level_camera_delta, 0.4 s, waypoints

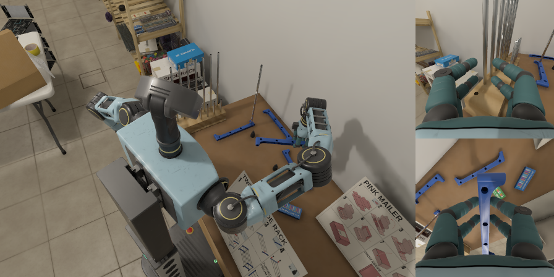R 382 1003 714, -1 100 0, -12 0 -99, 14, tips 19 -15 131, 19 15 131, -19 15 131, -19 -15 131. L -197 1153 974, 55 -1 83, 83 0 -55, 24, tips 19 20 131, 19 -20 131, -19 -20 131, -19 20 131. Base. Camera 1273, -1 81 59, 100 1 0

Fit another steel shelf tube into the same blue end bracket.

R500500500500500500486t500505498i500491497m500493498r500509497 L522501533500500500501i500500500m500500500 B500500500
